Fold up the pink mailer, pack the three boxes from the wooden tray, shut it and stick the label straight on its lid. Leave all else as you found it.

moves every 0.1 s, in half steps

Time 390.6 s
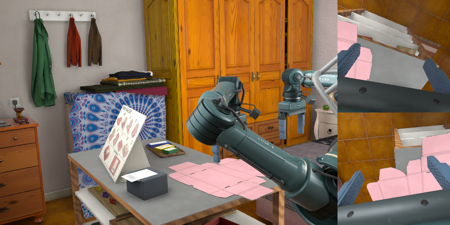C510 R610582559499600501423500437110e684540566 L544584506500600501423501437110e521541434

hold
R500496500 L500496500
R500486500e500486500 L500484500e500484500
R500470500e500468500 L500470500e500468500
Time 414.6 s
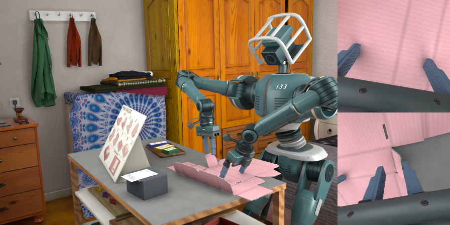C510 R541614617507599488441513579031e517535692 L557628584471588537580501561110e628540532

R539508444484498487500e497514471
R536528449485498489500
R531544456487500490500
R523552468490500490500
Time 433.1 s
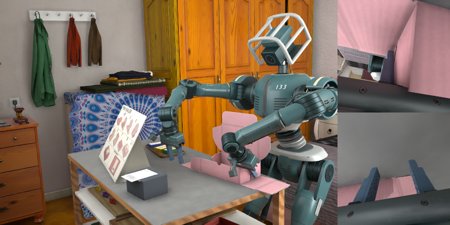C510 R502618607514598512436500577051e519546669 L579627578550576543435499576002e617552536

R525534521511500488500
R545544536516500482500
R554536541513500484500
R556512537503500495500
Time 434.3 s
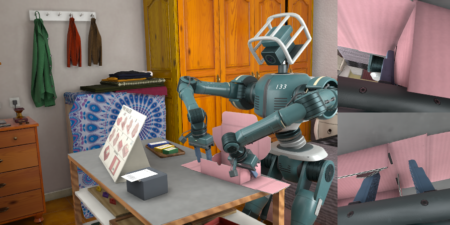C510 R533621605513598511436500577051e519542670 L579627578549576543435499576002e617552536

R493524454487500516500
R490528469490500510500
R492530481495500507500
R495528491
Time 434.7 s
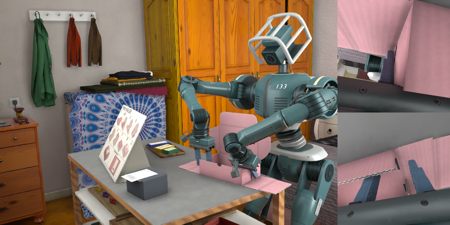C510 R531622599506600503436502577051e520541668 L579627577547576546432499573002e618552535

L501506504500512497500
hold
R497508500
R498480501
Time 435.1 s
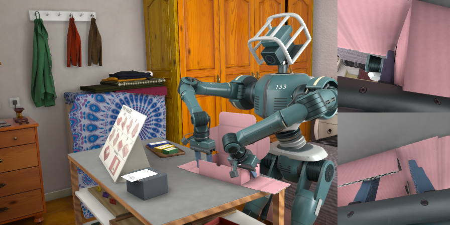C510 R532624600506600504435501576051e520543667 L578627577547576545433498574003e618552535

R504450507
R507418518
R497424547498500501500
R471460581498500504500
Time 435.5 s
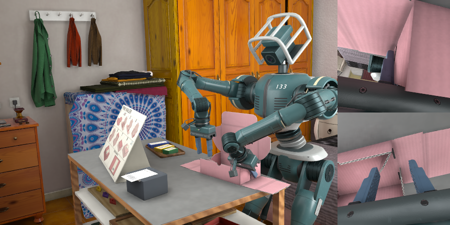C510 R532609607504600503436500576051e520535674 L579627578549576543435499576002e617552536

R452490605497500505500
R446504610495500504500
R444516608497500505500e500508617
R444528606499500506500e509514605
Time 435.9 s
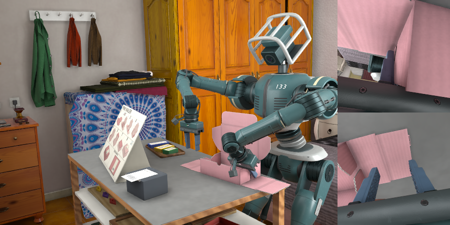C510 R520611631500600500436500577051e518535700 L579627578549576543435499576002e617552536

R448544595502500506500e509524586
R455560581505500506500e507534565
R466560562e504538543
R476544540503500503500e503536529
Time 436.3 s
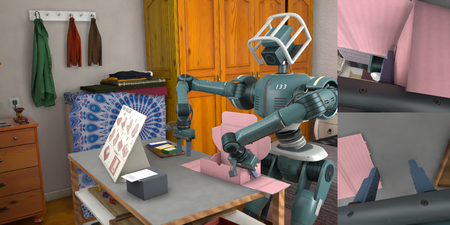C510 R511623647497600502436496577051e519542715 L579627578549576543435499576002e617552536

R485524520503500503500
hold
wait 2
R500500500
L503506500503500497500
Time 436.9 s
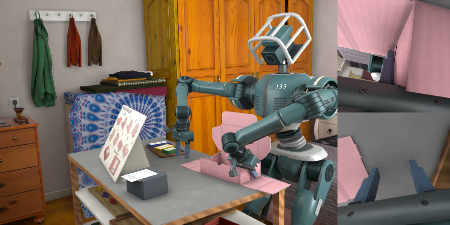C510 R510625649496600503436495576051e520544717 L579627578549576543435499576002e617552536

L503506500506500501500
L503506500508500504500
L503506500508500504500
R502508493499500498500
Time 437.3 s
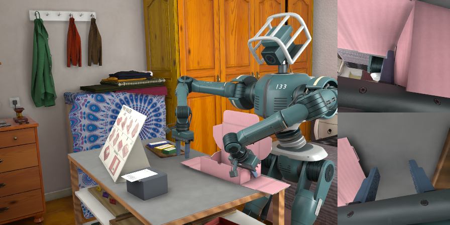C510 R510625649496600503436495576051e520544717 L579627578547575546435494576002e619552535

R504520483496500495500 L503506500504502499500
R507520476493498495500
R511508478495498497500
R513492479492500494500 L503506500500500497500
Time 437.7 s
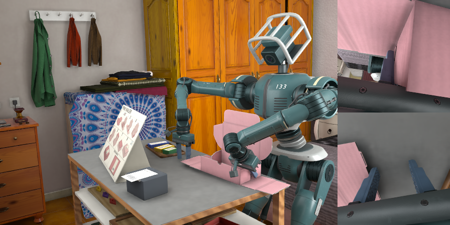C510 R511628645498600500435499576051e519546715 L579627578547575546436494576002e619552535

R516476479486500486500 L503506500499500496500
R524464472478500479500 L500506503498500494500
R532458463470500476500 L497506505498500494500
R538458455467500473500 L497506505500500497500
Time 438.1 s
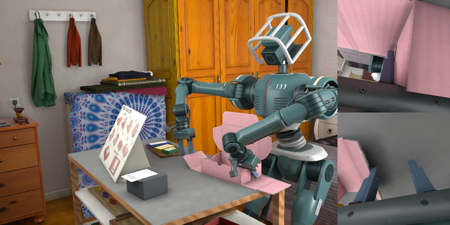C510 R516621640512598484436519575051e520546720 L579627577549576543436499576002e618552536

R542458450469500471500
R545462447471500475500
R547470443476500481500
R548486442484500487500e490500472
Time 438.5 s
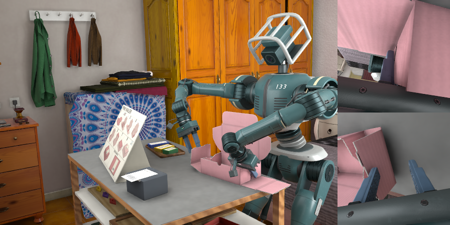C510 R525613629529589465442546568051e520549721 L579627578550576543436499576002e617552536

R548500442492498494500e486492457
R548510442499498498500
R548516442503500503500
R545516447513500510500
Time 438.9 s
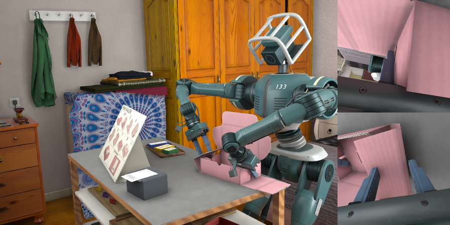C510 R536614616531588463443548566051e517547709 L579627578550576543436499577002e617552536

R540512457528500515500
R528512474543498514500
R513520497555496507500
R504526515561494496500
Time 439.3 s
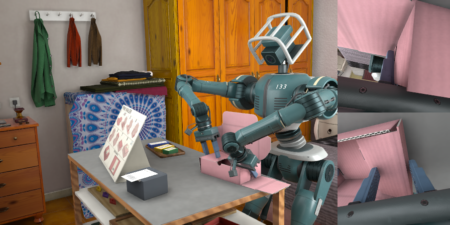C510 R542617610523597491439521576051e516540685 L579627578550576542436499577002e617552536

R505526522561494483500
R508526522561496476500
R508524522561496473500
R505520519552498475500
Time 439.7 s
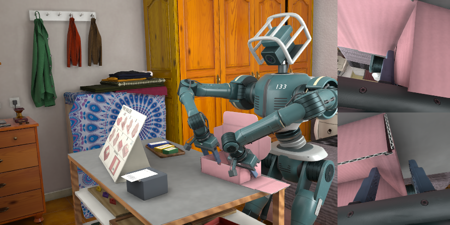C510 R544621614536586535437495578052e520547665 L579627578550576542437499577002e617552536

R504514515539498481500
R502510512522498489500
R501506507509498495500
hold
